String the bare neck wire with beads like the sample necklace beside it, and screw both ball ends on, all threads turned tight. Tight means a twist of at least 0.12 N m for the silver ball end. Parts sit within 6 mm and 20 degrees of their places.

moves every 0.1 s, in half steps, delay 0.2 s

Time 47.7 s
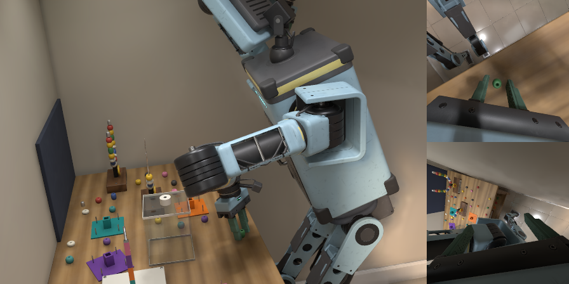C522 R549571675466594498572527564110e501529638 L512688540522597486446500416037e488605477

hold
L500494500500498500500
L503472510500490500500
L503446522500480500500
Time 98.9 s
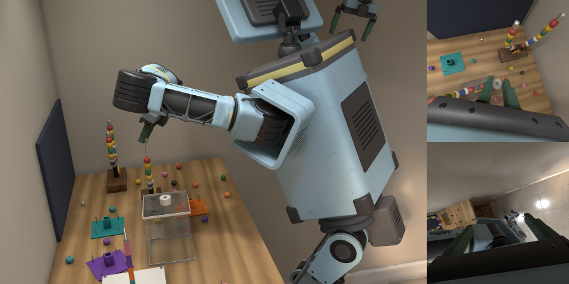C522 R614571664472594519596527508110e554529663 L435636610452586516531500595032e449571526

L500496500
L497474501499492502500
L494452506499486502500
L483458532499480504500
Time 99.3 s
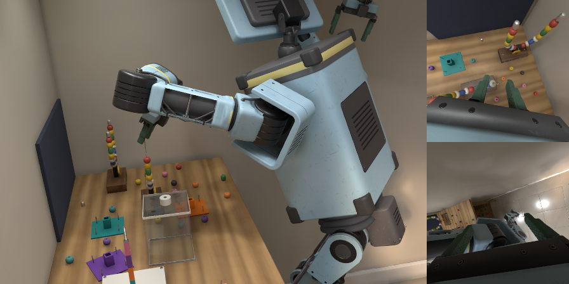C522 R614571664472594519596527508110e554529663 L435635610452586515530500595037e449570527

L467482558500476506500
L463522565500474506500
L464554560499474508500
L471576547499474508500
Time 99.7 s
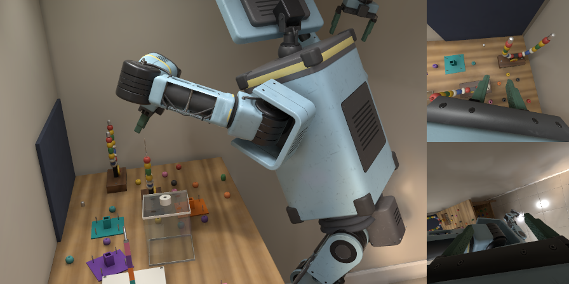C522 R614571664472594519596527508110e554529663 L430629618447585507514501599037e450569541

L476582538500476506500e507546577
L481588531500476506500e511548572
L483590526499474508500
L486596521499474508500
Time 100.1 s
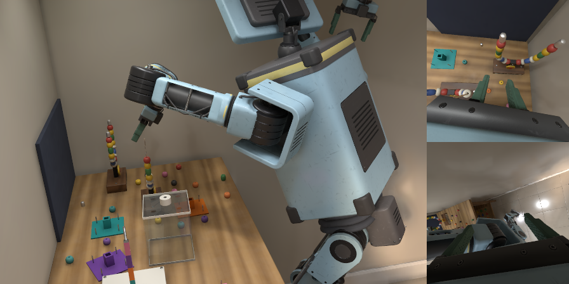C522 R614571664472594519596527508110e554528663 L424645629443582495494502600037e452579559

L488594517499476508500
L491594514500476506500
L492590510502476507500
L495572507500482506500
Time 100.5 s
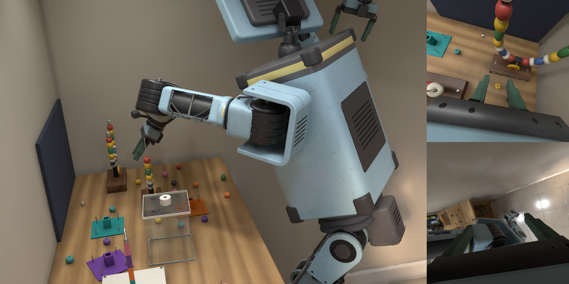C522 R614571664472594519596527508110e554529663 L421666633441579483475502597037e456594572

L497550503501488504500
L497524501501494503500
L500508500
hold
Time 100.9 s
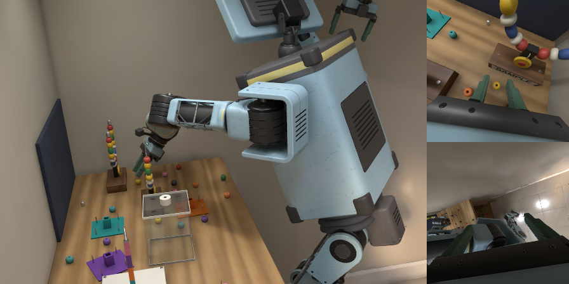C522 R614571664472594519596527508110e554529663 L420680634441577476462500593037e461604578

hold
L499516502
L501530503
L501534503
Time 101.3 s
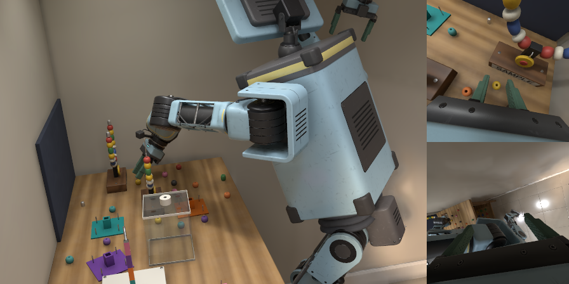C522 R614571664472594519596527508110e554528663 L420680635440577476462500593037e461605579

L500528500
L500516500
hold
hold
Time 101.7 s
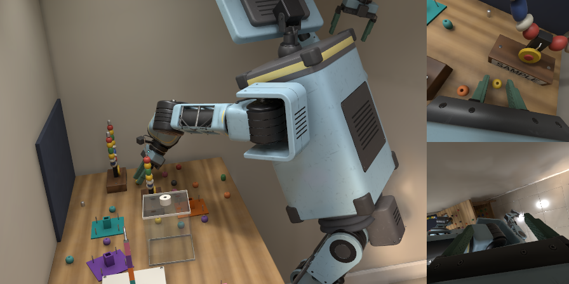C522 R614571664472594519596527508110e554529663 L420687635441577476462500593037e463609580

L500500500
L500500500500500500463
hold
hold
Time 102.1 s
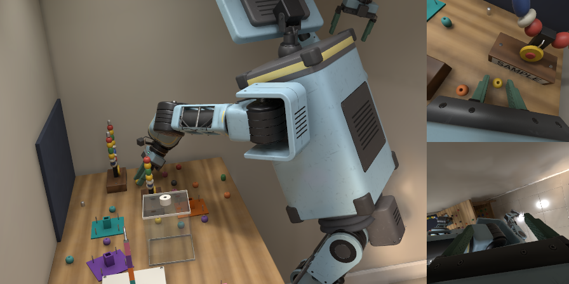C522 R614571664472594519596527508110e554529663 L420687635440577476463500593029e463609580

hold
L500494500
L499470502500508500500
L499438502500516500500
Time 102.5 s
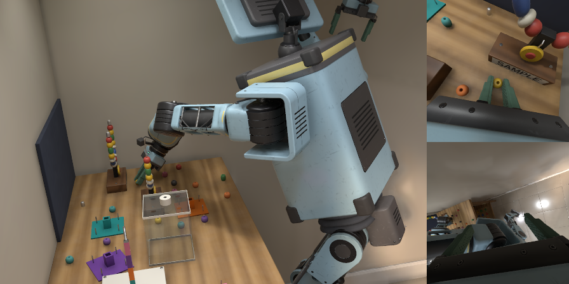C522 R614571664472594519596527508110e554529663 L420687635440577476463500593020e463609580

L501412498500524500500
L504398495501528498500
L508392490501528498500
L510392484500528500500
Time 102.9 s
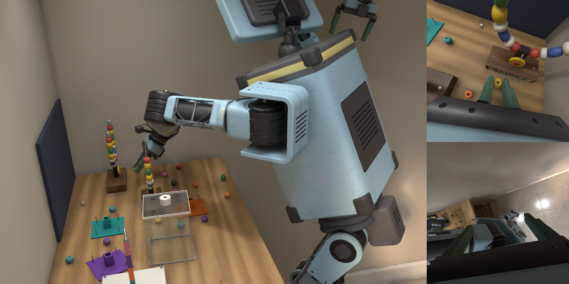C522 R614571664472594519596527508110e554529663 L420669635437577487479500598020e456594572

L514396477498530499500
L519400469498530499500
L525406458500528500500
L531414447500528500500
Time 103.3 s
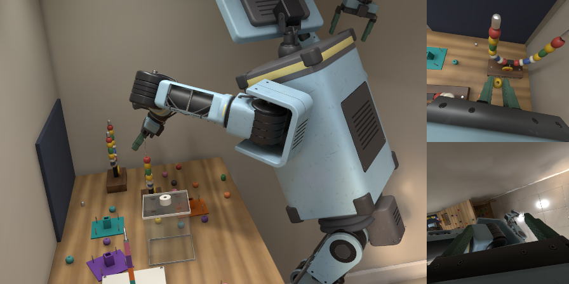C522 R614571664472594519596527508110e554529663 L424646630436577501502500600020e452577557

L537428437500530500500e500446403
L541446430498528499500
L537474437499522497500
L526496454501514498500
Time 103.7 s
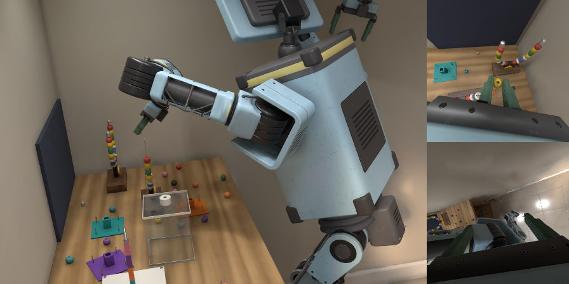C522 R614571664472594519596527508110e554529663 L432630616437576515524500597020e451565535

L512506477500506500500
L502504494498502499500
hold
hold
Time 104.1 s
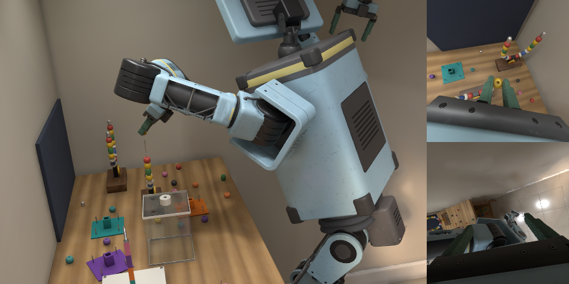C522 R614571664472594519596527508110e554529663 L435629610439577520531500595020e451565527

L501508498
L501516498
L498522499
L500524500
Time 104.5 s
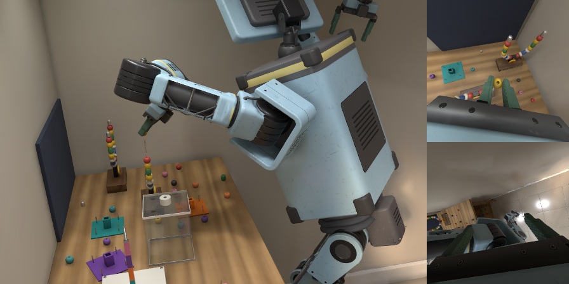C522 R614571664472594519596527508110e554529663 L435631610439577519530500595020e451566527

L500528500
L500530500
L500520500
hold
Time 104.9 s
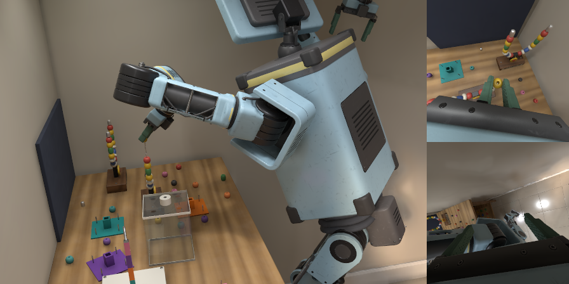C522 R614571664472594519596527508110e554529663 L435637610439577519530500595020e450569528

hold
hold
L500500500500500500517
hold
hold
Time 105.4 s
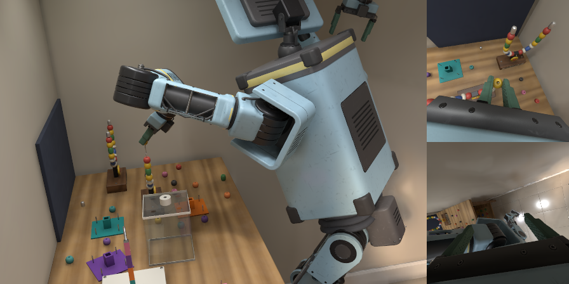C522 R614571664472594519596527508110e554529663 L435638610439577519531500595021e449569528

hold
L506488502501498498500
L513468505499496496500
L534472512499492491500e509474518
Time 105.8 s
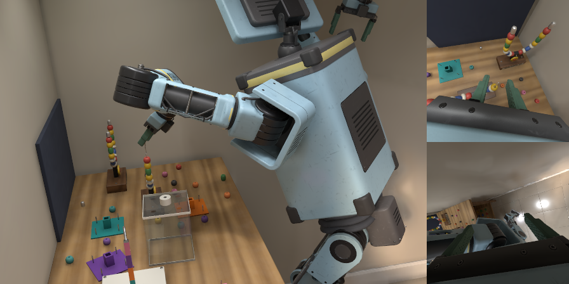C522 R614571664472594519596527508110e554529663 L435637610439577519530500595037e450569528

L564498524498490487500e508482549
L580528532498490487500
L580548532498490487500
L574558530498488487500
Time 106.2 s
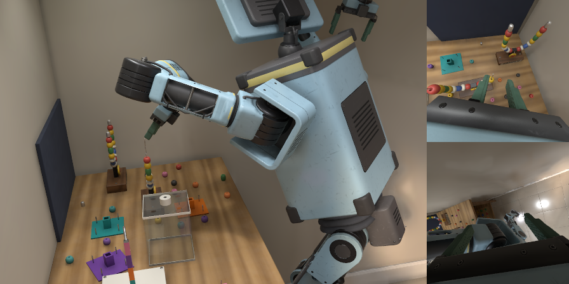C522 R614571664472594519596527508110e554528663 L445635613444582515524499597037e451566538

L571564527498488487500
L569566526499490485500
L569568526499490485500
L567570525498490487500e514540568
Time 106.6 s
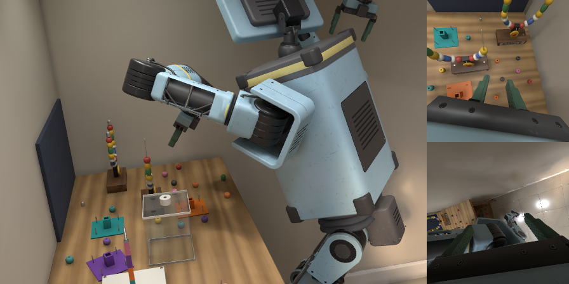C522 R614571664472594519596527508110e554528663 L462648620452587509516498599037e452573554

L567570525498490487500
L567568525499488485500
L569566526499490485500
L571564527498490487500
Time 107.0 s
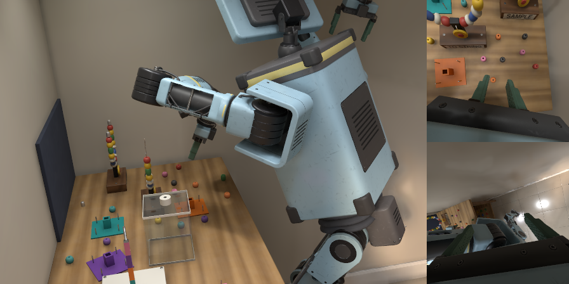C522 R614571664472594519596527508110e554529663 L477663625461592504507498600037e455583568

L572562529498490487500
L565550527498490487500
L550534520499492489500
L532518511
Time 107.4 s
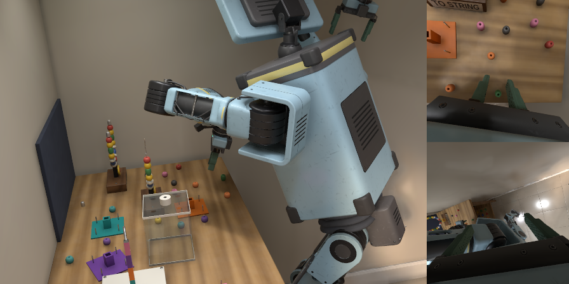C522 R614571664472594519596527508110e554529663 L493677631470596500499500600037e461595580

L513506505
hold
hold
hold
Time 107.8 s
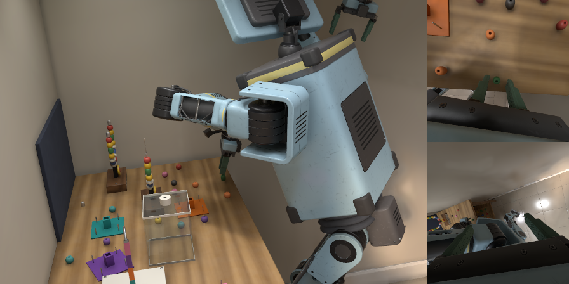C522 R614571664472594519596527508110e554529663 L499680633474596499496500600037e463598582

hold
L498500499
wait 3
L503516499
L503532499
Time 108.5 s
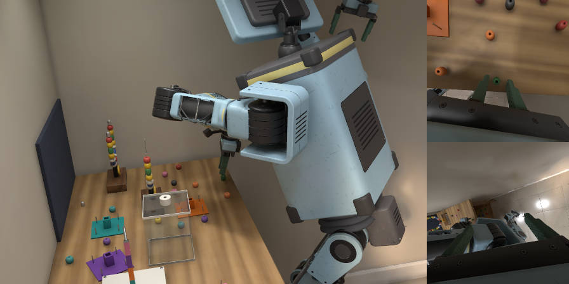C522 R614571664472594519596527508110e554529663 L498680633474596499496500600037e463598582

L503536499
L500532500
L500518500
hold
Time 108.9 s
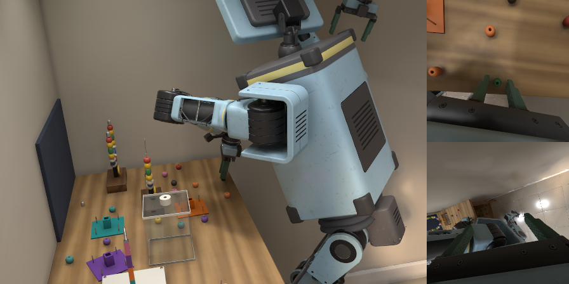C522 R614571664472594519596527508110e554529663 L499686633474596499496500600037e464602583

hold
hold
L500500500500500500463
hold
hold
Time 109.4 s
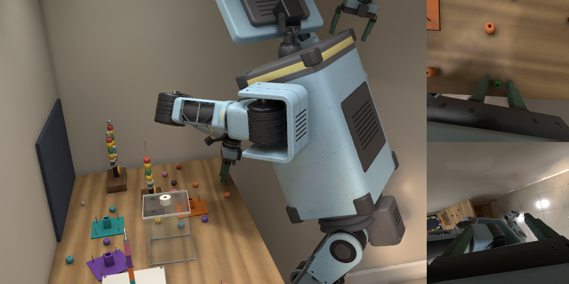C522 R614571664472594519596527508110e554529663 L499688633474596499496500600035e464602583

hold
L498496499
L492474497501502498500
L483448494501506498500
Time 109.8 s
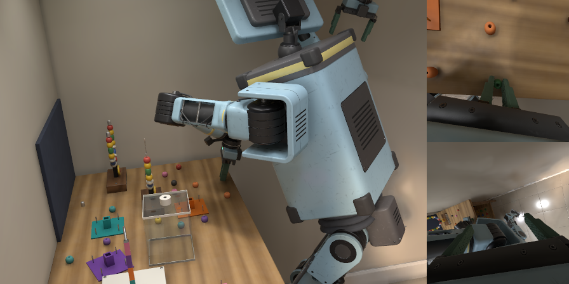C522 R614571664472594519596527508110e554529663 L499687633474596499496500600017e464602583

L464428488498510499500
L452418481498510499500
L444416478500510500500
L438418476500510500500e471438437
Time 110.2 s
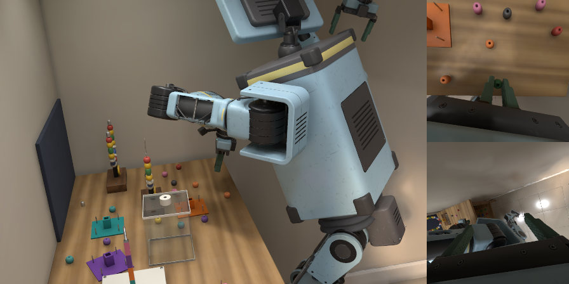C522 R614571664472594519596527508110e554529663 L491673631474597501503500600017e458592575

L435420475498512499500
L435422475500512500500
L433426475500510500500
L427430473500510500500
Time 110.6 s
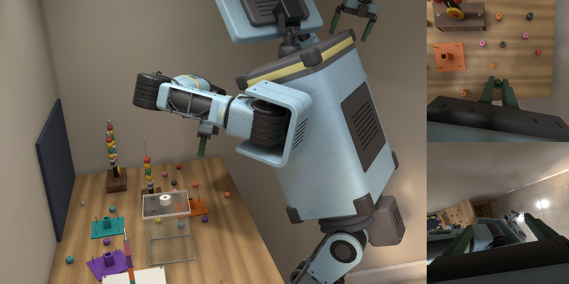C522 R614571664472594519596527508110e554529663 L477655625475597503511500599017e452580560

L425434472500510500500
L423436471499512502500
L421440471497512501500
L418446469498510499500e498480440
